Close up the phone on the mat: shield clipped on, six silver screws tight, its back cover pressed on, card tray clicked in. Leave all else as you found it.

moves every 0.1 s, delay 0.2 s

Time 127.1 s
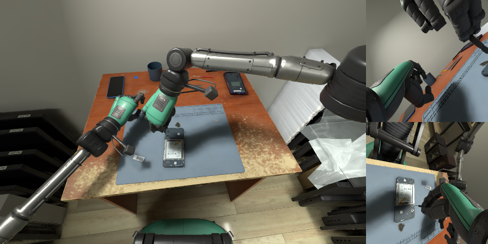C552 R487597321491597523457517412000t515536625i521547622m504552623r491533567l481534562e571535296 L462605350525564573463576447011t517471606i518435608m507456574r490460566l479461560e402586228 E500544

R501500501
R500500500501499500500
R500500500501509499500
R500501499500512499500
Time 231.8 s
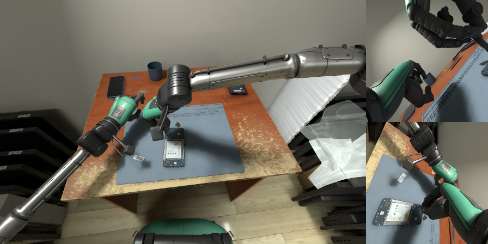C552 R486598320523597511408517536000t515536625i521547622m504552623r491533567l481534562e577523295 L462605350525564573463576447011t517471606i518435608m507456574r490460566l479461560e402586228 E500544

hold
hold
hold
hold
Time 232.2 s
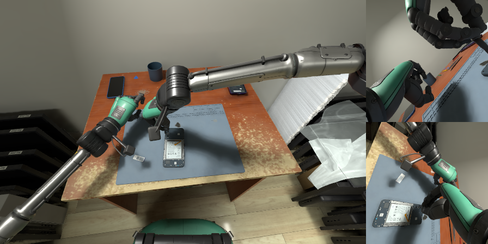C552 R486599321523597511409517538000t515536625i521547622m504552623r491533567l481534562e577523296 L462606350525564573463576447011t517471606i518435608m507456574r490460566l479461560e402586228 E500544

R501500500
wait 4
R500499499
hold
hold
R500500500
hold
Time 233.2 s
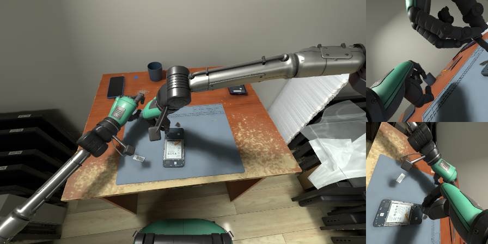C552 R486599321523597511409517538000t515536625i521547622m504552623r491533567l481534562e577523295 L462605350525564573463576447011t517471606i518435608m507456574r490460566l479461560e402586228 E500544

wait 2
R500501500500501500500
R500501500500505500500
R499501500500511500500
R498500501500516500500
R498500501500519500500
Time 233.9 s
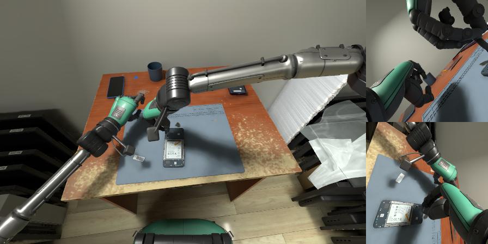C552 R486599321524597508414517547000t515536625i521547622m504552623r491533567l481534562e576523296 L462605350525564573463576447011t517471606i518435608m507456574r490460566l479461560e402586228 E500544

R499500501500521500500
R499500501500522500500e489499503
R500500501500522500500
R500500501500521500500
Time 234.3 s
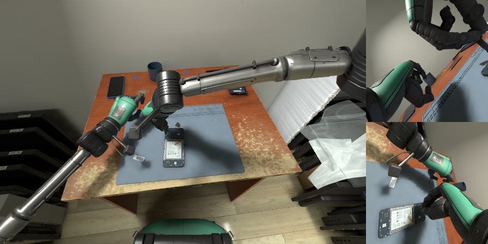C552 R485599321525597502428517568000t515536625i521547622m504552623r491533567l481534562e572524297 L462605350525564573463576447011t517471606i518435608m507456574r490460566l479461560e402586228 E500544

R500499502500521500500
R500500502500521500500
R500500501500518500500
R499500500500514500500
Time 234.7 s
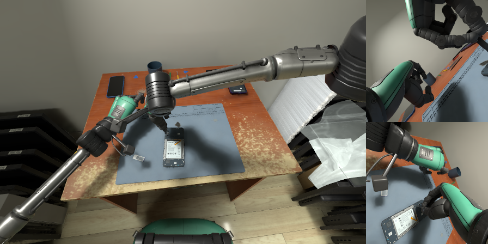C553 R485599321524597494451517586000t515536625i521547622m504552623r491533567l481534562e568524297 L462605350525564573463576447011t517471606i518435608m507456574r490460566l479461560e402586228 E500544

R500500500500508500500
R500500500
hold
hold
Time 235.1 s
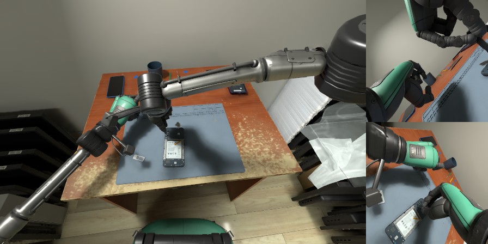C553 R485599321523597491463517591000t515536625i521547622m504552623r491533567l481534562e566525298 L462605350525564573463576447011t517471606i518435608m507456574r490460566l479461560e402586228 E500544

hold
R500498500
R500497500
R501497500500501500500e498495500
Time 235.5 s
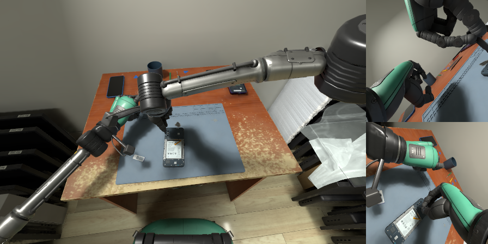C553 R485599321523597491463517591000t515536625i521547622m504552623r491533567l481534562e566525298 L462605350525564573463576447011t517471606i518435608m507456574r490460566l479461560e402586228 E500544

R501499500500502500500
R501500500500504500500
R500501500500504500500
R500500500500503500500
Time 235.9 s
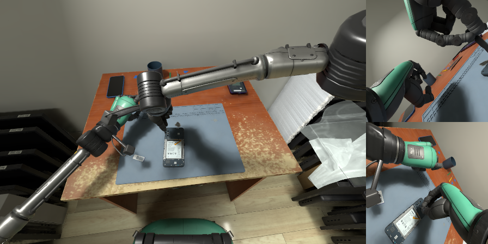C553 R486598321523597491466517592000t515536625i521547622m504552623r491533567l481534562e565524298 L462605350525564573463576447011t517471606i518435608m507456574r490460566l479461560e402586228 E500544

hold
hold
hold
hold
R500500500
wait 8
R499499499
hold
hold
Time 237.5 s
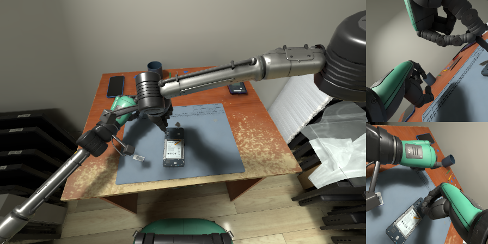C553 R485598321523597490468517593000t515536625i521547622m504552623r491533567l481534562e565524298 L462605350525564573463576447011t517471606i518435608m507456574r490460566l479461560e402586228 E500544

hold
R501500501
hold
hold
hold
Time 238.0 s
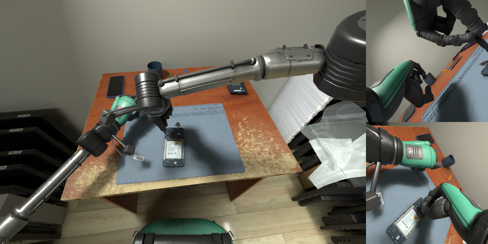C553 R485598321523597490468517593000t515536625i521547622m504552623r491533567l481534562e565524298 L462605350525564573463576447011t517471606i518435608m507456574r490460566l479461560e402586228 E500544

hold
R500501500500501500500
R500501500500505500500
R499501500500510500500
R499500500500516500500
R499500500500520500500
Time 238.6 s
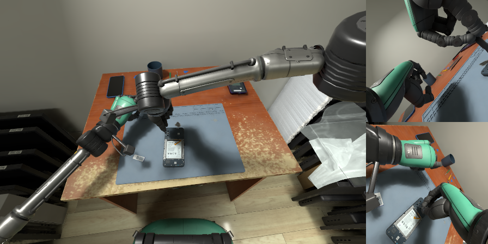C553 R485599322522597488474517595000t515536625i521547622m504552623r491533567l481534562e564525298 L462605350525564573463576447011t517471606i518435608m507456574r490460566l479461560e402586228 E500544

R500500501500521500500
R501500501500521500500
R501499502500521500500e487501500
R501499501500522500500
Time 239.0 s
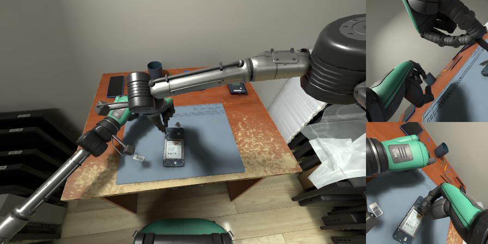C553 R485599322518597483502517599000t515536625i521547622m504552623r491533567l481534562e559527298 L462605350525564573463576447011t517471606i518435608m507456574r490460566l479461560e402586228 E500544

R501500501500522500500
R501501501499521500500
R501500501500518500500
R501499501500514499500
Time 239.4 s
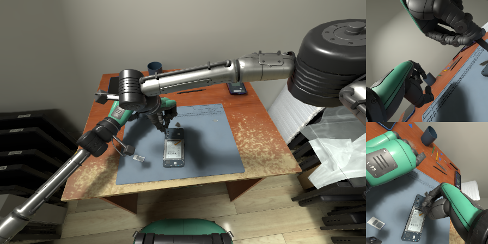C552 R485599322512597479528517594000t515536625i521547622m504552623r491533567l481534562e555529298 L462605350525564573463576447011t517471606i518435608m507456574r490460566l479461560e402586228 E500544

R500499500500508499500
hold
hold
hold
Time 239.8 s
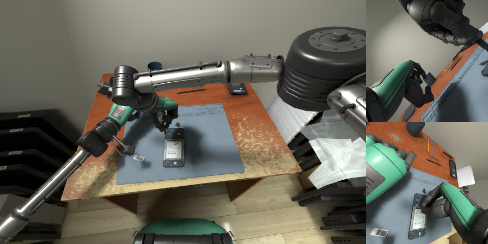C552 R485599323509597477544517588000t515536625i521547622m504552623r491533567l481534562e552530298 L462605350525564573463576447011t517471606i518435608m507456574r490460566l479461560e402586228 E500544

R501499500500501500500
R501498500
R501497500500497500500
R500497499500491500500
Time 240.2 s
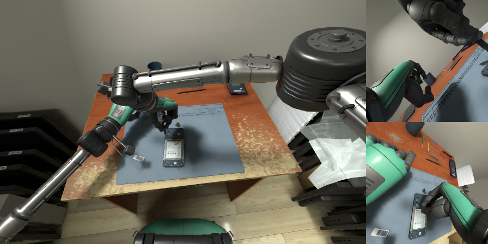C552 R485599323509597477544517588000t515536625i521547622m504552623r491533567l481534562e552530298 L462605350525564573463576447011t517471606i518435608m507456574r490460566l479461560e402586228 E500544

R500498499500481500500e509492501
R499499498500469501500
R498499497500456501500
R499499497500446500500e530489498
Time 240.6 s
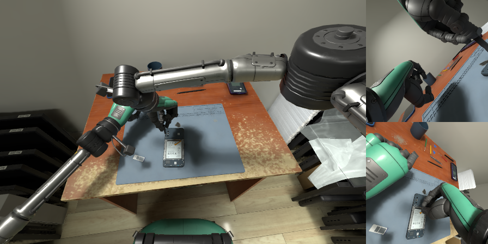C552 R486598322513597479528517594000t515536625i521547622m504552623r491533567l481534562e556527299 L462605350525564573463576447011t517471606i518435608m507456574r490460566l479461560e402586228 E500544

R500500496501441500500
R500499496501440500500e535491495
R501501495500440500500e534495494
R501500496500441500500e531496493
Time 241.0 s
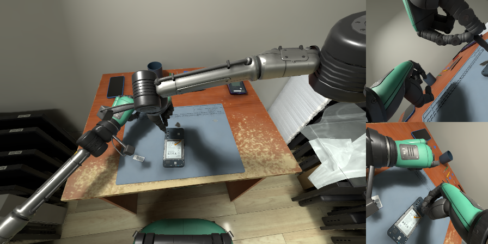C552 R486598321525597496447517583000t515536625i521547622m504552623r491533567l481534562e569524297 L462605350525564573463576447011t517471606i518435608m507456574r490460566l479461560e402586228 E500544

R502499497500444501500e523495494
R502499497499448501500
R503499498499450501500e511503497
R503499499499451501500
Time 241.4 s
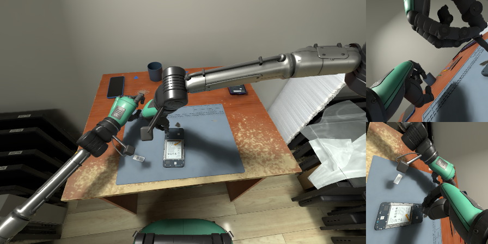C552 R486598320523597513406518530000t515536625i521547622m504552623r491533567l481534562e578522295 L462606350525564573463576447011t517471606i518435608m507456574r490460566l479461560e402586228 E500544

R503499500500451500500
R503501500500448500500
R503500501500444500500
R504501501500442500500
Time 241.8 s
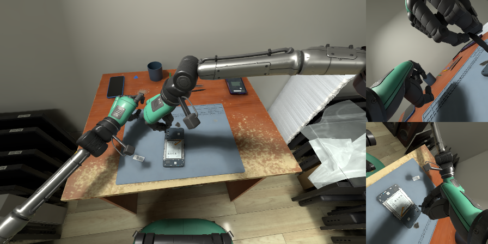C552 R487598320510597524408518464000t515536625i521547622m504552623r491533567l481534562e579528295 L462605350525564573463576447011t517471606i518435608m507456574r490460566l479461560e402586228 E500544

R503500501500442500500
R503500501500449500500e470506506
R502500502500460500500
R501500502
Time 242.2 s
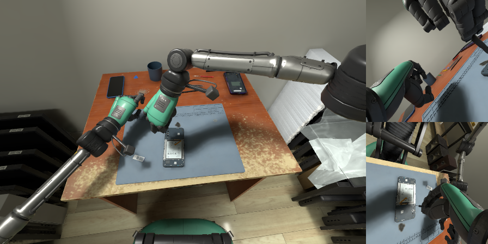C552 R487598321490597523460517410000t515536625i521547622m504552623r491533567l481534562e570535297 L462605350525564573463576447011t517471606i518435608m507456574r490460566l479461560e402586228 E500544

R500501500500496499500
R500501500500506499500
R500501499500509499500
R500500499500510500500
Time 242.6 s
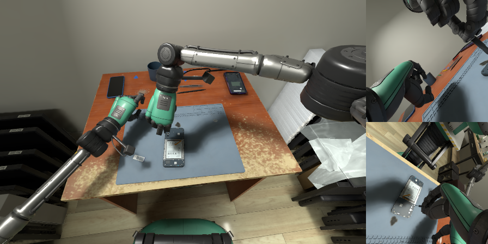C552 R487598321485597520483517403000t515536625i521547622m504552623r491533567l481534562e567535297 L462605350525564573463576447011t517471606i518435608m507456574r490460566l479461560e402586228 E500544

R500500499500508500500
R499500500500505500500
hold
hold
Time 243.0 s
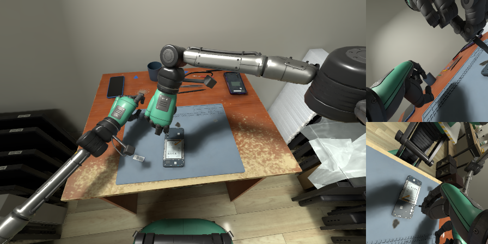C552 R487598321487597521472517406000t515536625i521547622m504552623r491533567l481534562e569535297 L462605350525564573463576447011t517471606i518435608m507456574r490460566l479461560e402586228 E500544

hold
R501499500500502500500
R501499500500504500500
R501499500501504500500
R500500499501503501500
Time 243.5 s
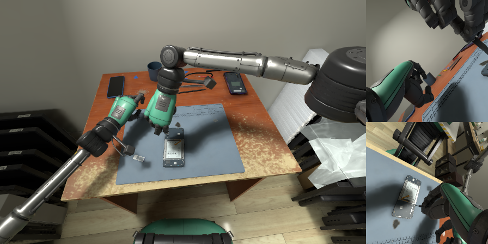C552 R487598321488597522469517406000t515536625i521547622m504552623r491533567l481534562e569535297 L462605350525564573463576447011t517471606i518435608m507456574r490460566l479461560e402586228 E500544

R500500499500502500500
hold
hold
hold
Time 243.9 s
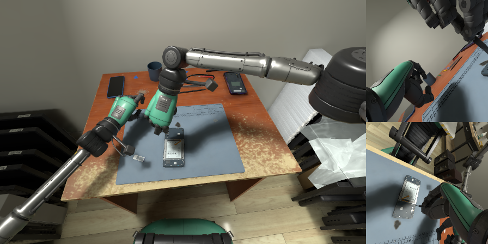C552 R488599321489597523466518408000t515536625i521547622m504552623r491533567l481534562e570535297 L462605350525564573463576447011t517471606i518435608m507456574r490460566l479461560e402586228 E500544

R500500500500502500500
R499499500500504500500
R499499500500505500500e503496500
R500500499500504501500
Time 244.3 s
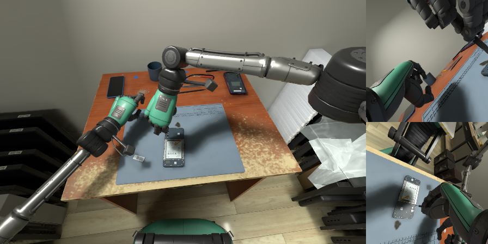C552 R487599321490597523463518409000t515536625i521547622m504552623r491533567l481534562e570535297 L462605350525564573463576447011t517471606i518435608m507456574r490460566l479461560e402586228 E500544

hold
R500500500500501500500
hold
hold
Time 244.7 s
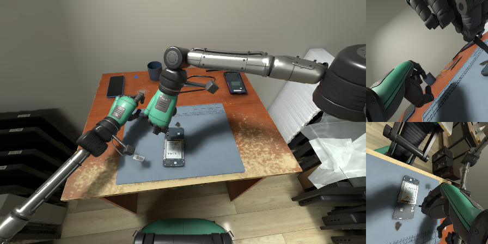C553 R487598321490597523460517410000t515536625i521547622m504552623r491533567l481534562e571534297 L462605350525564573463576447011t517471606i518435608m507456574r490460566l479461560e402586228 E500544

hold
R501500499500502500500
R501500499500504500500
R501500499500504500500
R500500500500504500500
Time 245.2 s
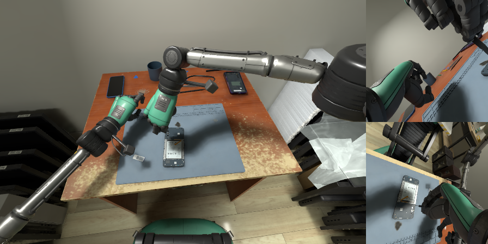C553 R487598321491597523458518411000t515536625i521547622m504552623r491533567l481534562e572534296 L462605350525564573463576447011t517471606i518435608m507456574r490460566l479461560e402586228 E500544

hold
hold
hold
R499499499500502500500
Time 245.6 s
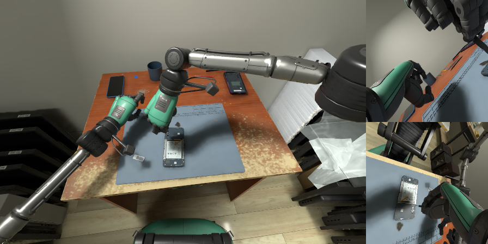C553 R487598321492597524454518413000t515536625i521547622m504552623r491533567l481534562e572534296 L462605350525564573463576447011t517471606i518435608m507456574r490460566l479461560e402586228 E500544

R499499499500504500500
R500499499500504500500
R500500500500503500500
R500500500500502500500
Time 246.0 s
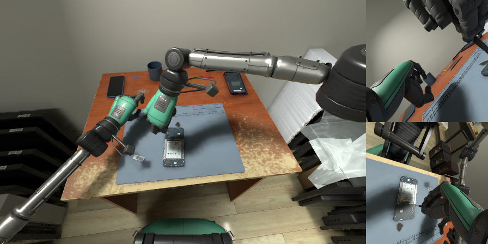C553 R487598320493597524450517415000t515536625i521547622m504552623r491533567l481534562e573534296 L462605350525564573463576447011t517471606i518435608m507456574r490460566l479461560e402586228 E500544

hold
hold
R500500500
R500501500500501500500
R500501499500505500500
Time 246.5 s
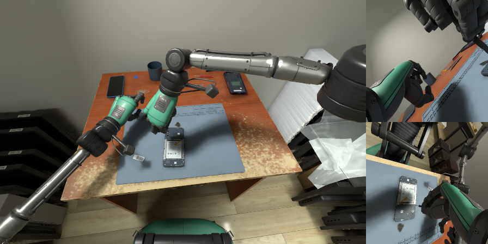C553 R487598320493597524449517416000t515536625i521547622m504552623r491533567l481534562e573534296 L462605350525564573463576447011t517471606i518435608m507456574r490460566l479461560e402586228 E500544

R500501499500509500500
R500501499500514500500
R499501499500517500500e509495498
R499500499500519500500
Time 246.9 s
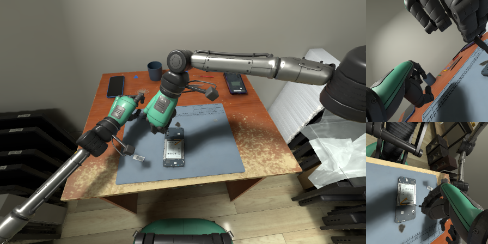C553 R487599320496597525440518422000t515536625i521547622m504551623r491533567l481534562e575534296 L462605350525564573463576447011t517471606i518435608m507456574r490460566l479461560e402586228 E500544

R499500499500519500500
R498500499500520500500
R498500499500519501500
R499500500500519501500e504491499
